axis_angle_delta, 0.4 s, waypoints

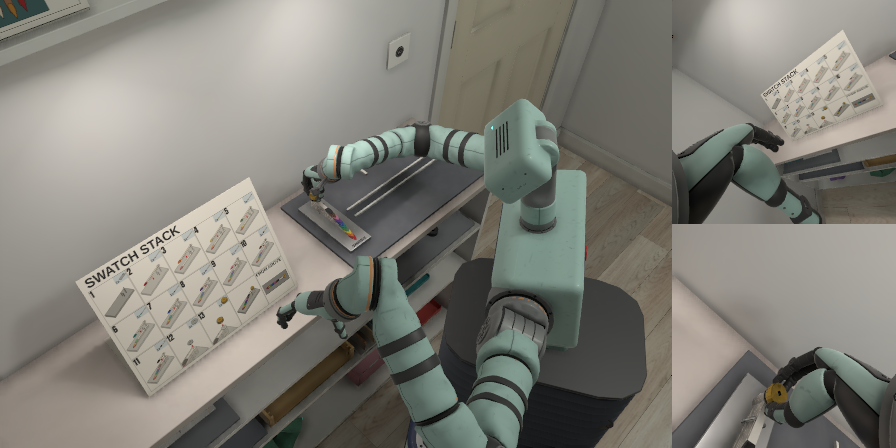R 602 -177 74, 0 0 -100, 81 -59 0, 20, tips 12 21 104, 21 54 105, 6 55 104. L 420 357 329, 0 0 -100, -100 0 0, 81, tips 13 10 103, 18 -89 104, 3 -90 105. Base. Camera 235 859 1184, 19 -64 -75, -96 -29 0

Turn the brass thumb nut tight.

right position: 0.0 -0.1 0.0; rotation: -0.24 -0.09 -0.97 1.1; gripper: 3.0; thumb: 0.1 -0.6 0.0; index: 0.0 0.8 0.0; middle: 0.0 0.7 0.0
left position: 0.0 -0.1 0.0; rotation: 0.95 0.08 -0.29 0.1
base: 0.0 0.0 0.0
